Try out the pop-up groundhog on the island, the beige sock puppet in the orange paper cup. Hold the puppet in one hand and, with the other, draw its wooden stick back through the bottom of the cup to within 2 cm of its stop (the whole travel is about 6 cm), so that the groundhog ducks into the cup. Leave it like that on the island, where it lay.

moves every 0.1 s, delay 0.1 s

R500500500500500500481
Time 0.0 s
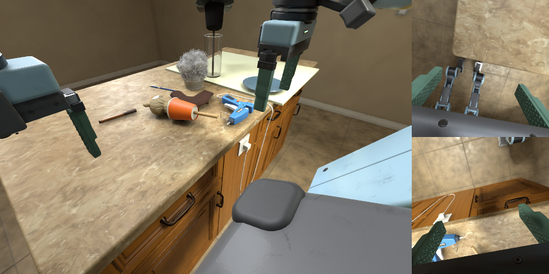C538 R535538333500600501436501423110e607502314 L450545288500600500563499578110e417503219

R500500500500506500500
R500500500500516500500
R500500500500528500500
R500500500500539500500e497478479
R500500500500546500500
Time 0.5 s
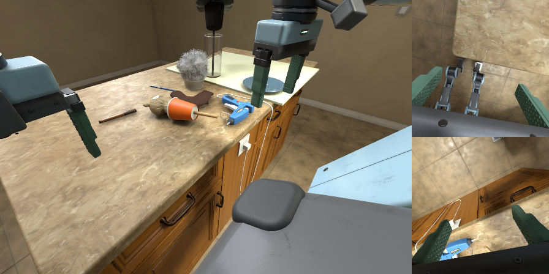C538 R534538333501600501420501440091e607499311 L450545288500600500563499578110e417503219

R500499500500549500500
R500500500500551500500e495484482
R500500500500552500500e498494492
R500500500500550500500e501502501
R500500500500547500500e504509509
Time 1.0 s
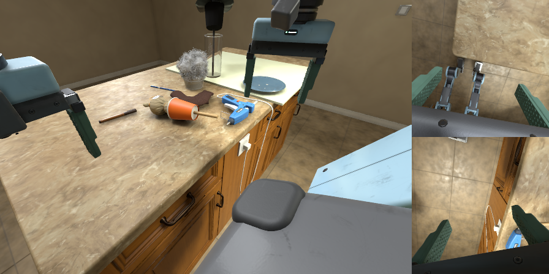C538 R534538333501600500407500537091e604489301 L450545288500600500563499578110e417503219

R500500500500541500500e505512512
R500500500500534500500e504509509
R496501505500527500500
R486505516500519501500
R477509526500515501500e478493519
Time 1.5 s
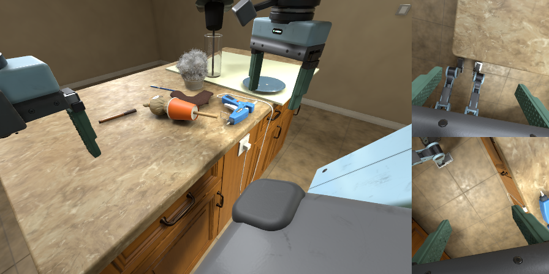C538 R533539335500600501449500586091e604491305 L450545288500600500563499578110e417503219

R471511534500516501500e473498529
R469512537500517502500
R468512537500518502500
R468512537501518502500e464496522
R468512538501518502500e465503525
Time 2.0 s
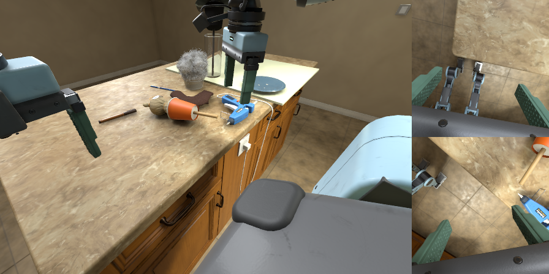C538 R519544351498600500475499597091e589488317 L450545288500600500563499578110e417503219

R468512539500518502500e463504523
R468512539500517502500e463507524
R468511538501517502500e463509522
R468511538501518502500e463514522
R467512538501518502500e462518522
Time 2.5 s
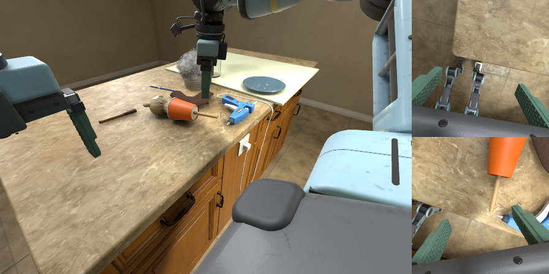C538 R499551374495600502511499599091e568491330 L450545288500600500563499578110e417503219

R468512538501517502500e461520520
R470510535501516502500e462522518
R474508531501514502500e465521514
R479507526500512501500e469519509
R484505519500509501500e475516507
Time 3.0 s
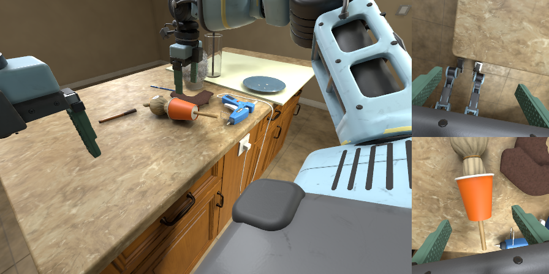C538 R483557392493600503540500592091e548502340 L450545288500600500563499578110e417503219

R489503512501506501500
R495501506
hold
hold
hold
R495505496502500503500
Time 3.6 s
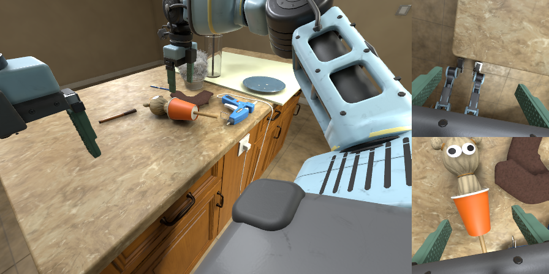C538 R479558397492600504547500588091e540506342 L450545288500600500563499578110e417503219

R491511492503500506500
R492522492503500506500
R493532495502500504500
R495536499501500502500
R496533501
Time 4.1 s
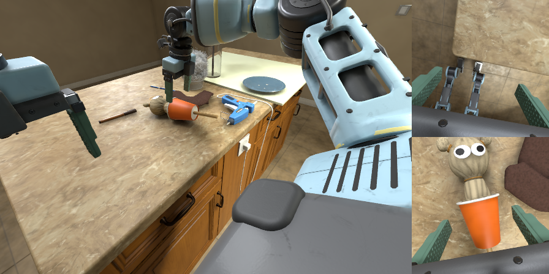C538 R476567394485599508547500588091e545507343 L450545288500600500563499578110e417503219

R498527501
R499522500
R499516500
R499512501
R500506501
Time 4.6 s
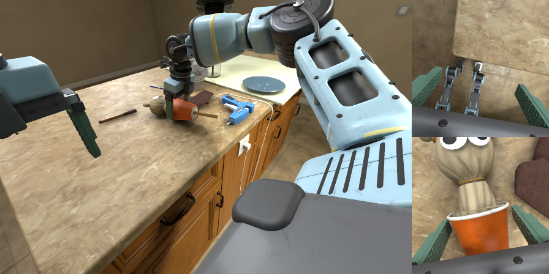C538 R474581394484598509547500588091e544512345 L450545288500600500563499578110e417503219

hold
hold
R500500500500500500497
hold
R500500500500500500497
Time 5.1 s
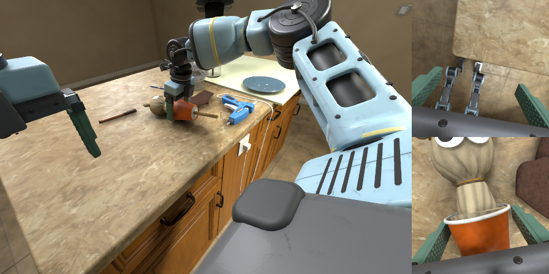C538 R474583395484598509547500588088e544512345 L450545288500600500563499578110e417503219

hold
R500500500500500500497
hold
R500500500500500500497
hold
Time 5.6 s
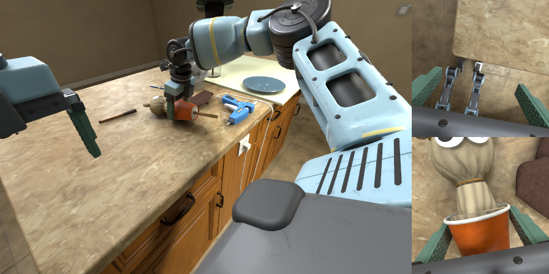C538 R474583395484598509547500588082e544512345 L450545288500600500563499578110e417503219

R500500500500500500497
hold
hold
R500500500500500500497
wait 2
R500486500 L505501506504500498500
R499472499 L511501513509500495500
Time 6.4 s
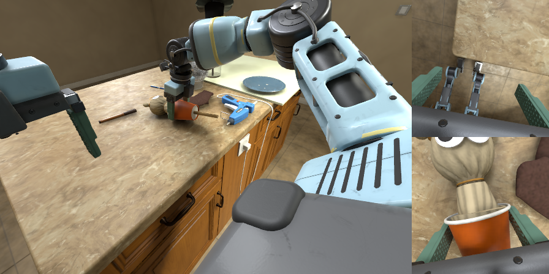C538 R474582395485598508547500588079e544512345 L450545288501600501563499578110e417503219

R496461490499503501500 L516501519513500493500
R492460479497506503500 L519501522515500492500
R488470467496510504500e510483491 L520501523516500492500
R485484457495514505500e511486493 L520501523517500492500
R483493452494516505500e512491495 L520501524517501491500
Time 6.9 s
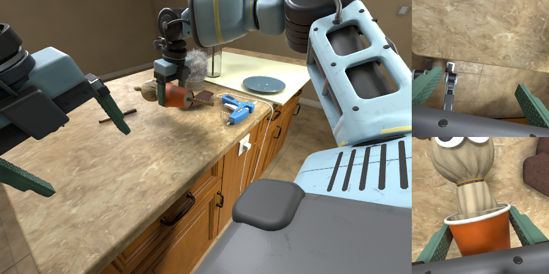C538 R471565384481598506557506582079e547504341 L460545299514595527561471574110e414507219

R482495451494516505500e509492496 L520500524517501491500
R484498457494514505500 L520500523517500491500
R487497463495512504500e504494496 L520500523516500492500
R491499472496509503500e503499499 L520501524516500492500
R493499480497506503500e502500500 L520501525516500492500
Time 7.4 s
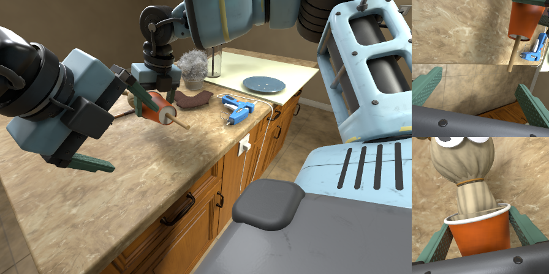C538 R463563360474597503575518563079e551499339 L471545312528579554554440559110e411513220

R496499490e501500500 L519503524514500492500
R499500497 L518507523512500494500
R500500500500501500500 L514510520507500496500
L510510515503500499500
L504506508501500500500
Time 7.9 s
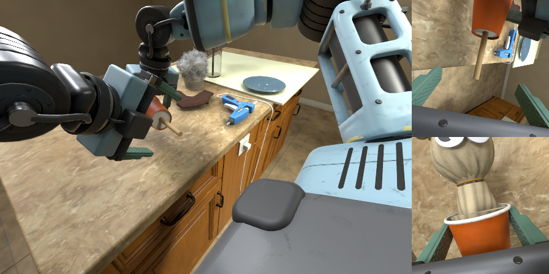C538 R461563357472596503578521559079e551499338 L480549324536563568547424545110e412520225

Le501498500
L499500500
hold
R500500500 L500502501500500500460
L503509507500500499460
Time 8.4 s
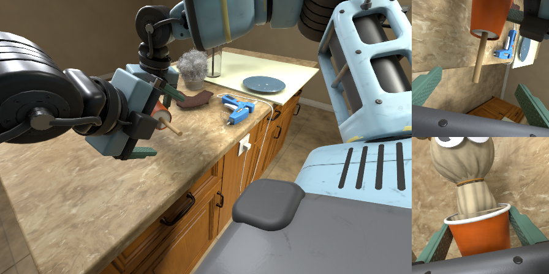C538 R461563357472596503578521559079e551499338 L481550325536563569547424545109e414520227

L506516514501500498460
L509520519501500499460
L509520519501500499471
L508515515
L506510511
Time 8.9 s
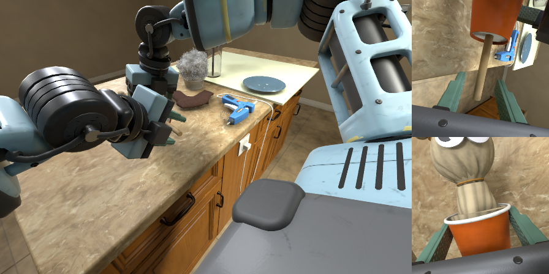C538 R461563357472596503578521559079e551499338 L484559333538561570545422544044e417526233

L503504506
L501502502
hold
hold
L500500500500500500464
hold
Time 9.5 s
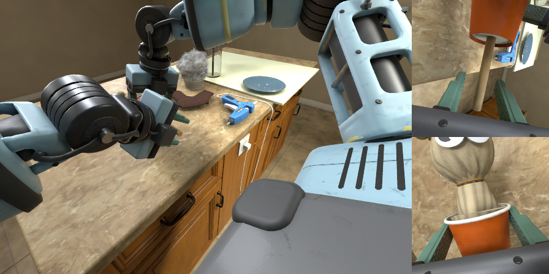C538 R461563357472596503578521559079e551499338 L486561336538561570545422544044e420528235

hold
hold
hold
hold
L501499498500500500496
L506499493500500500504
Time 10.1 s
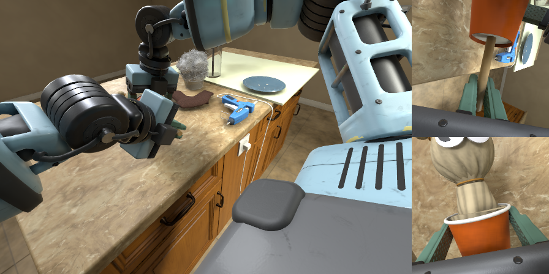C538 R461563357472596503578521559079e551499338 L486561336538561570545422544011e420528235

L511499487
L515499482
L516498480
L514499482
L511499486
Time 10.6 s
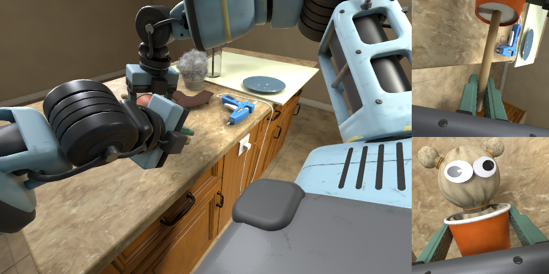C538 R461563357472596503578521559079e551499338 L491560330537561570545422544011e419525233

L506500493e500494498
L502500498
hold
hold
hold
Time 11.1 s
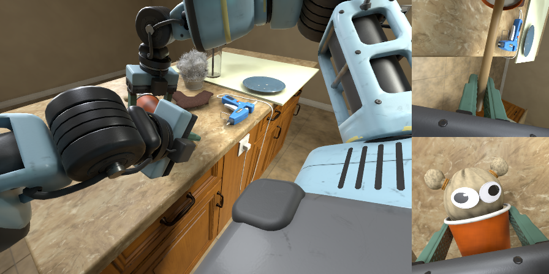C538 R461563357472596503578521559079e551499339 L494560325537561570545422544011e419523233

L501500500500500500539
hold
hold
hold
hold
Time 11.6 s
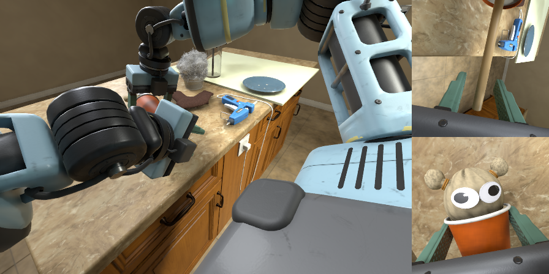C538 R461563357472596503578521559079e551499339 L495560325537561570545422544049e419523233

hold
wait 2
L494491489
R501500502501499500500 L488482479
R504499513503496500500 L486478475
R508499527506492501500 L488480477
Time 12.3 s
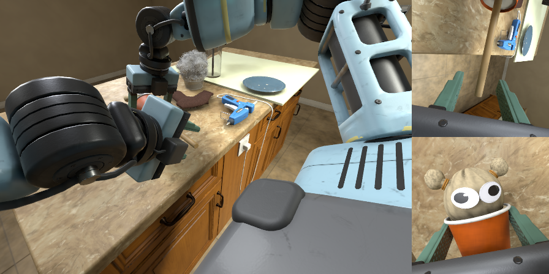C538 R461563358472596503577520561079e551499339 L491555319537561570545422544050e416521229

R513499540509489501500 L491484482
R516499548511487501500 L494489487
R517499551512486501500 L497494493
R517502550511486501500
R514512544510487501500e507520510
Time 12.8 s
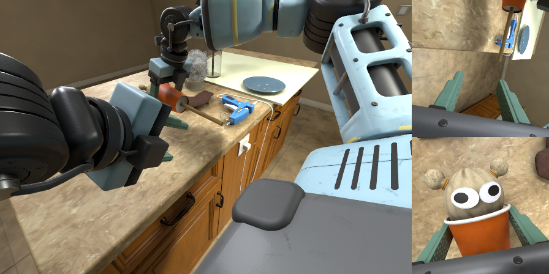C538 R469562381468594514560509579079e556504342 L487548312537561570545422544050e410517221

R511523536509490501500
R507531523506494500500
R504532511503497500500
R502529504
R500525501
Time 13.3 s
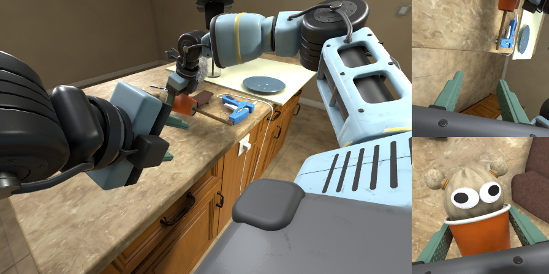C538 R473576395466592519549500587079e558513346 L487548312537561570545422544050e410517221

R500519500
R500513499
R500506499
hold
R500501500500499500500
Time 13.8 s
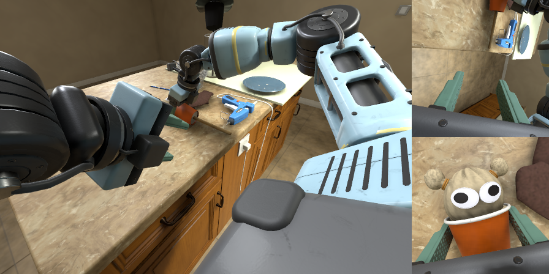C538 R473584395465592519549500587079e558516347 L487548312537561570545422544050e410517221

hold
hold
R500501500500500500517
hold
hold
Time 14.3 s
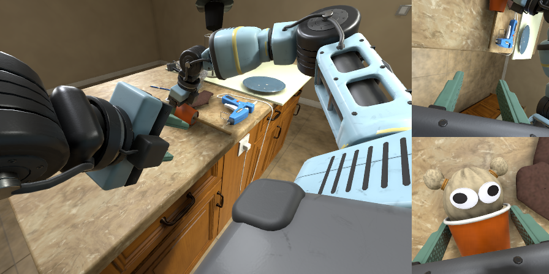C538 R473584395465592519548500588093e558516347 L487548312537561570545422544050e410517221

hold
R500497500
R501486499
R503472498
R505460497
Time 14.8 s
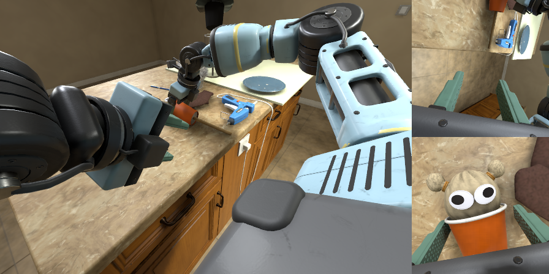C538 R474580395465592519548500588096e559516347 L487548312537561570545422544050e410517221

R506453497e508488494
R506453497
R506458497
R504466497
R503474498
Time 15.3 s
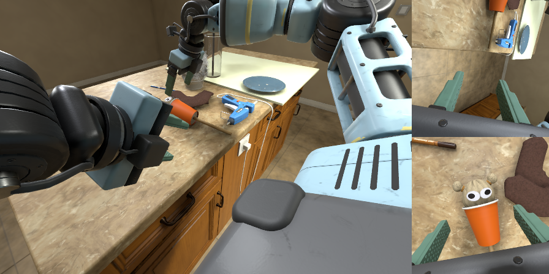C538 R477556393465592519548500588096e563509343 L487548312537561570545422544050e410517221

R501486499
hold
R500500501
hold
hold
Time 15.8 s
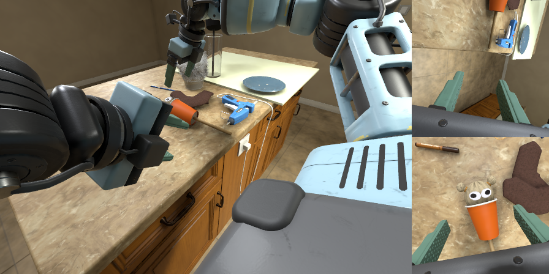C538 R478551393465592519548500588096e563506342 L487548312537561570545422544050e410517221

hold
hold
hold
hold
hold
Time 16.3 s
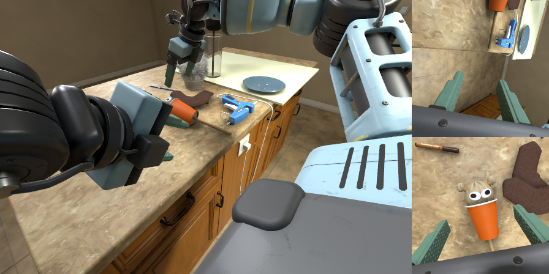C538 R477551393465592519548500588096e563506342 L487548312537561570545422544050e410517221

hold
hold
hold
hold
hold
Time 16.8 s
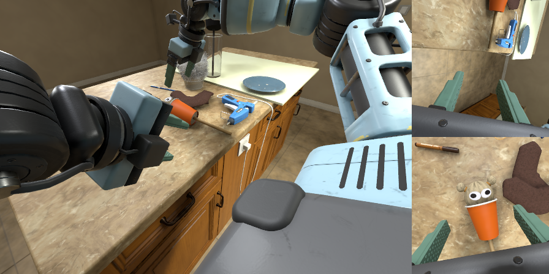C538 R477551393465592519548500588096e563506342 L487548312537561570545422544050e410517221

done
